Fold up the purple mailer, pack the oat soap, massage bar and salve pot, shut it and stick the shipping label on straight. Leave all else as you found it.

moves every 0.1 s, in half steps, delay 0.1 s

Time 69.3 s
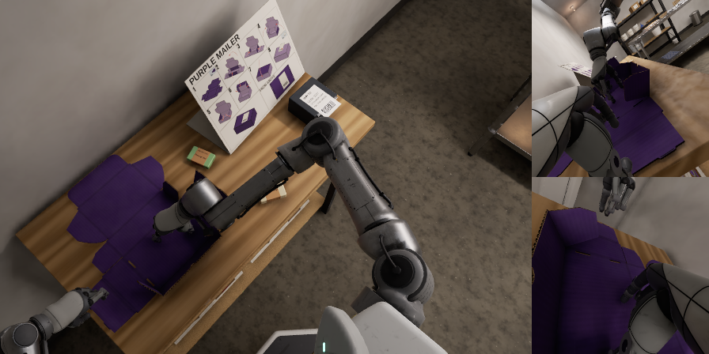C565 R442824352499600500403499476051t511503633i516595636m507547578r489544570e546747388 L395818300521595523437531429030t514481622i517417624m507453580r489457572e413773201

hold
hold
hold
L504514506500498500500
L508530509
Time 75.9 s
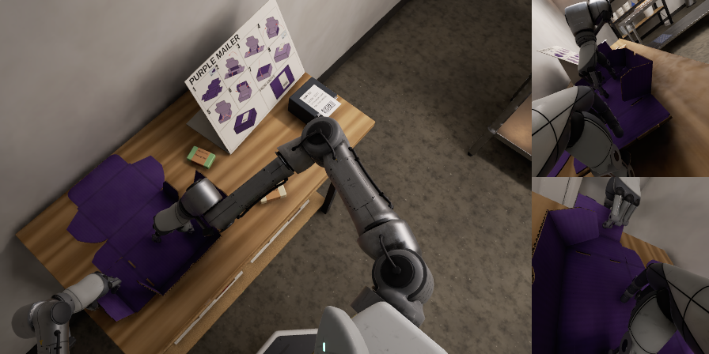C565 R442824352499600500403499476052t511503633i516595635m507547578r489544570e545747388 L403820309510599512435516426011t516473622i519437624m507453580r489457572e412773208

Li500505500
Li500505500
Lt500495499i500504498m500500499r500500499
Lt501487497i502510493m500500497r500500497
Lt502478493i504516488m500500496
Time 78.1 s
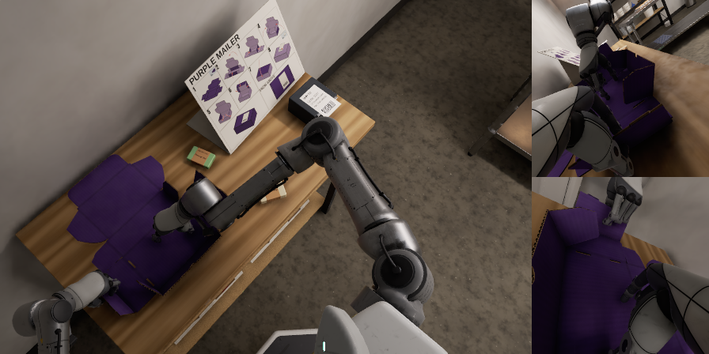C565 R442824352499600500403499476051t511503633i516595635m507547578r489544570e545747388 L403818310510599511434515426000t517463621i521449621m507451567r489453560e411771208

L509466511494498506500t501481492
L513462517491500508500t502478491i505521485
L521458524491500508500t502477491
L527458532491500508500t502477491
L533460539491500508500t502476490
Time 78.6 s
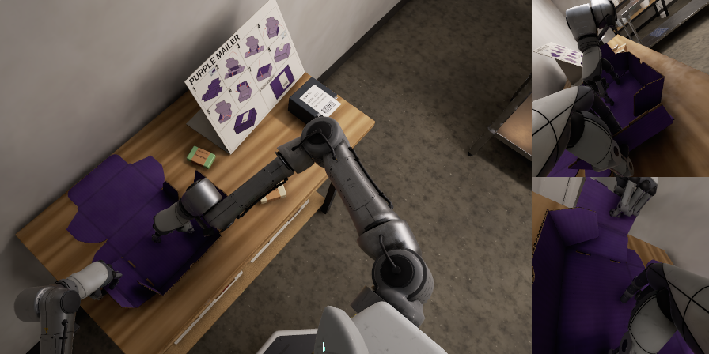C565 R442824352499600500403499476052t511503633i516595635m507547578r489544570e545747388 L407808314503600504434505425000t517464622i521450622m507451567r489453560e408765213

L536466544491500508500t502476490
L537476542491500508500t502476490
L533486539492498506500t502476490
L524494529495498503500t502476490
Lt502476490
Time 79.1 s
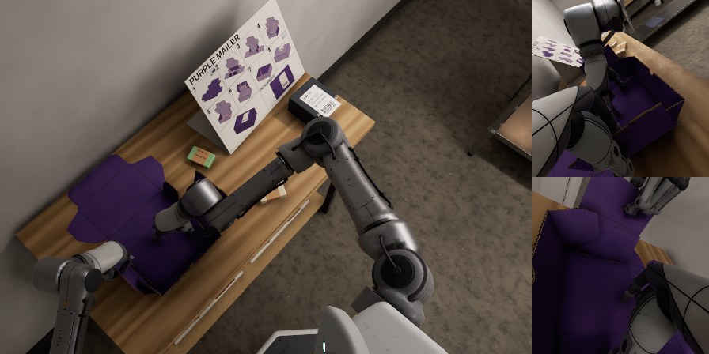C565 R442824352499600500403499476052t511503633i516595635m507547578r489544570e545747388 L414801323497600497434495425000t517465622i521451621m507451567r489452560e408761223

Lt502476490
L501504503501500498500t502476490
L501504503t502476490
Lt501487496i502510493
Lt500499500i500501500
Lt500501500i500499500
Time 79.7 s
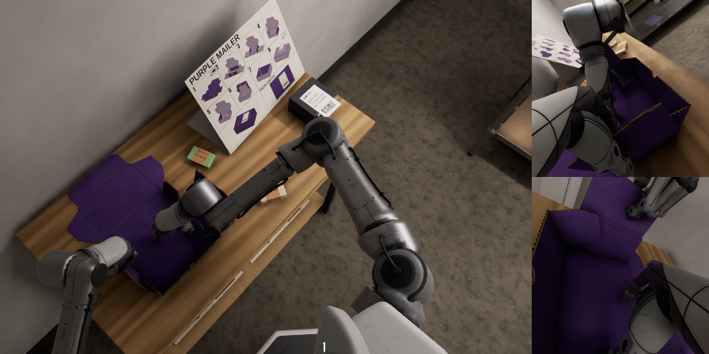C565 R442824352499600500403499476051t511503633i516595635m507547578r489544570e545747388 L416801325496600496434494425000t517465622i521451621m507451567r489452560e408761225

hold
Lt500500499i500498500
hold
Lt500502499i499495501m500500501
Lt499506500i498487502m500500502r500500504
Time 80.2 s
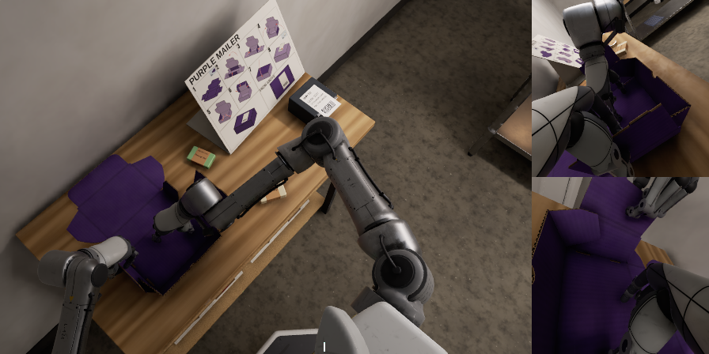C565 R442824352499600500403499476051t511503633i516595635m507547578r489544570e545747388 L416801325496600496434494425004t516470622i521450622m507451567r489453560e408761225

Lt498510500i497481502m500501504r500503508
Lt498513501i497480501m500501507r500503510
Lt497516504i498483500m500502509r500503507
Lt496518507i498486500m499501508
Lt497514506
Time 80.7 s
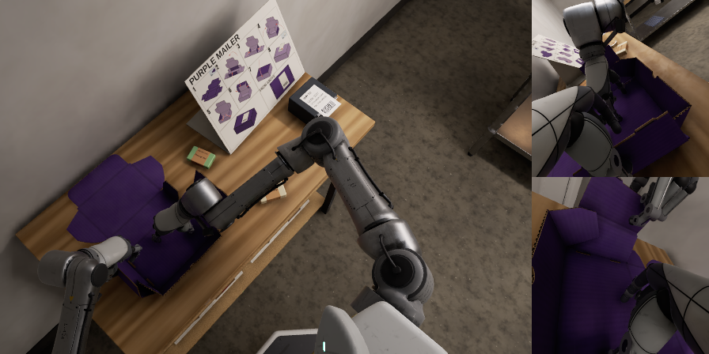C565 R442824352499600500403499476051t511503633i516595635m507547578r489544570e545747388 L416801325497600496434495425029t514485624i517426623m507452575r489456570e408762225

Lt499507502
L489502488503500497500t499506499i500498500m500500501
L469508466511500491500
L457510454515500486500t500497502
L460512457515500486500t501491502
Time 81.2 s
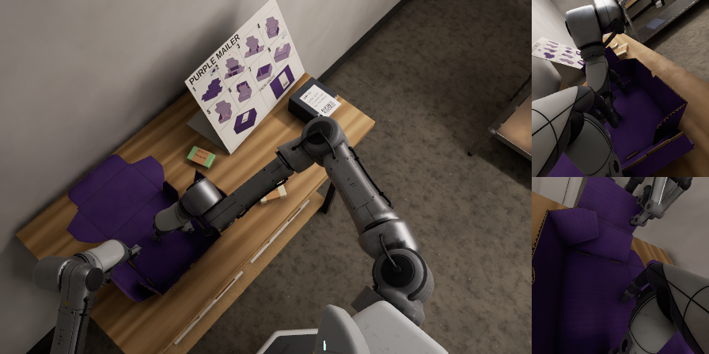C565 R442824352499600500403499476051t511504633i516595635m507547578r489544570e545747388 L413802322499600500434499425050t511501628i516417624m506453580r489457571e408763220

L470500469513500487500t502488501
L481482481510500489500t502490498
L490460492509500492500t501494497
L501446503t501496497
L488452523501498498500
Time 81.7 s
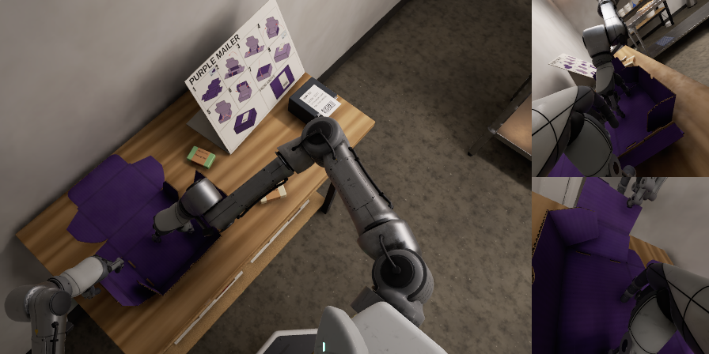C565 R442824352499600500403499476051t511503633i516595635m507547578r489544570e545747388 L407799315510599512435515426037t513488628i516417624m506453580r489457571e408764210

L455474552503492497500t501497498
L430496571506488494500
L422506575508488494500t501497498
L435528562508486496500t501497497
L459566541508484496500e514520541
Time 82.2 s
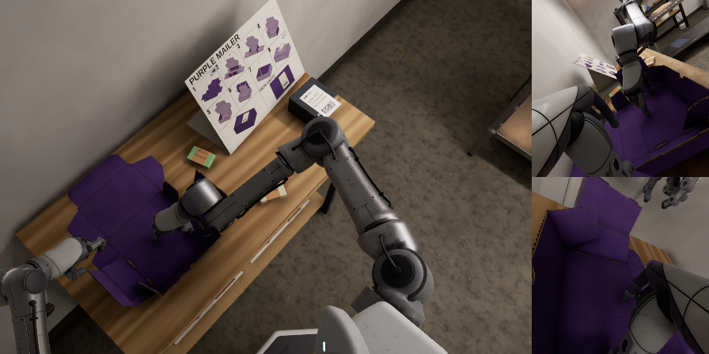C565 R442824352499600500403499476051t511503633i516595635m507547578r489544570e545747388 L393793329514597518441522422032t514484625i516417624m506453580r489457571e408761228

L478592520508486496500
L489598507509488497500
L495588503507488498500
L497572501504490499500
L500548500504494499500
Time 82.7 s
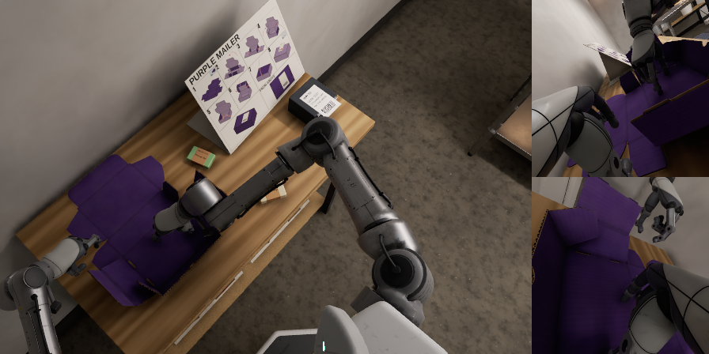C565 R442824352499600500403499476051t511503633i516595635m507547578r489544570e546747388 L389815334516595525452530418031t514482622i516417624m506453580r489457571e413771230

L500522500
hold
hold
hold
L499518502
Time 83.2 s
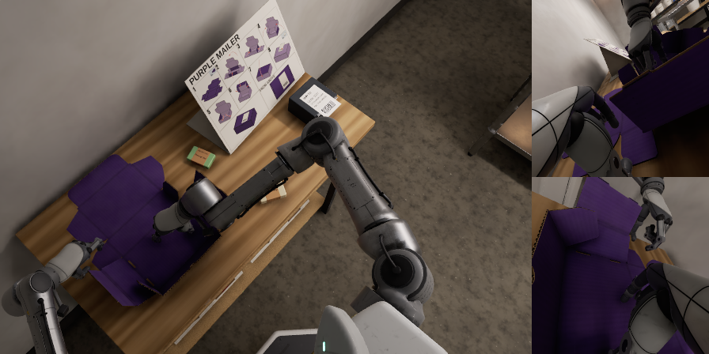C565 R442824352499600500403499476051t511503633i516595635m507547578r489544570e545747388 L388819334515595527453531417030t514482622i516417624m506453580r489457571e414773229

L501534504498502499500
L501536504
L501526504
L506514508
L511508512
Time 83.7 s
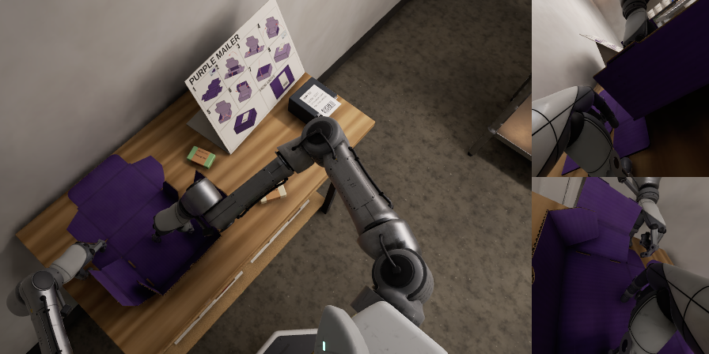C565 R442824352499600500403499476051t511503633i516595635m507547578r489544570e545747388 L388825335516595526453531417030t514482622i516417624m506453580r489457571e416775232

L515508518
L517506518
L512506515
hold
L506502506t501495501
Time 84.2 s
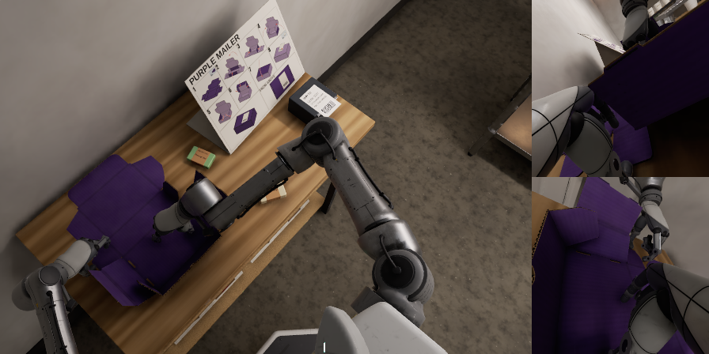C565 R442824352499600500403499475051t511503633i516595635m507547578r489544570e545747388 L391825337515595526453530417034t514485622i516417624m506453580r489457571e416775234

L506496506t501495502
L506488506t501493501
L508480509t501492501
L509474510t502490499
L511470512t502489499e492486499
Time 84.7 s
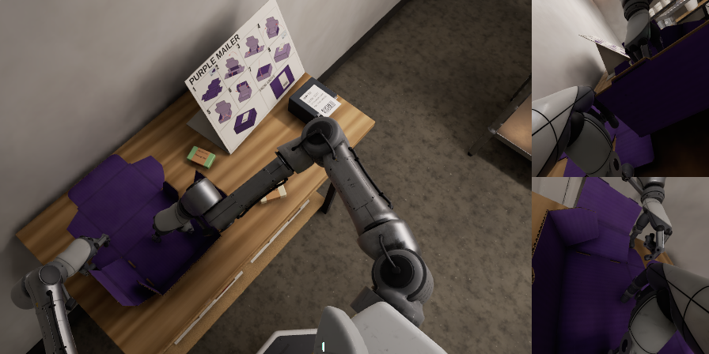C565 R442824352499600500403499476052t511503633i516595635m507547578r489544570e546747388 L391822338515595526453530417037t513488624i516417624m506453580r489457571e416774234

L515466518t502487498
L521462524t503486498
L530462531t503484498
L537468540t503483497
L547480549t503483498
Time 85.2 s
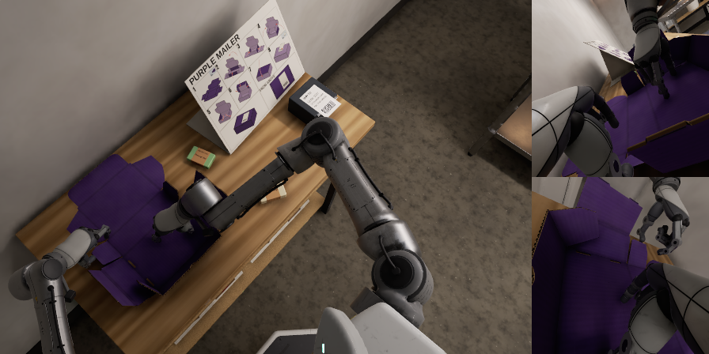C565 R442824352499600500403499476052t511503633i515594635m507547578r489544570e546747388 L396810343515596526452530417032t514483621i516417624m506453580r489457571e414770234

L549498555t503486499
L546512551t501496501
L540518545t499503502
L537526540502500501500t499505502
L533532534t499506502
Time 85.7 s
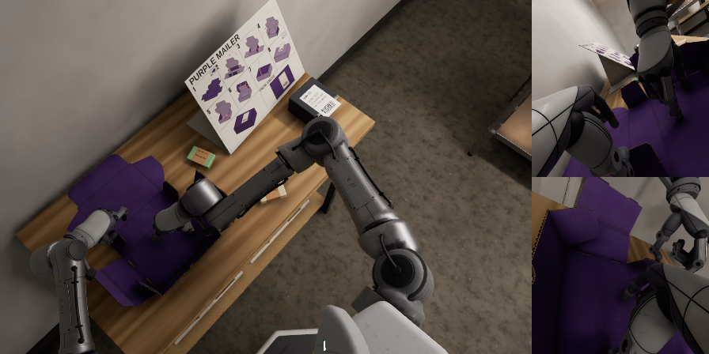C565 R442824352499600500403499476051t511504633i516595635m507547578r489544570e545747388 L407813356516595526452530417020t516471621i516417624m506453580r489457571e418772243

L526538528t499506502
L521538524t499506501
L512526515t499506501
L501506503t499505501
L487486487t499505501
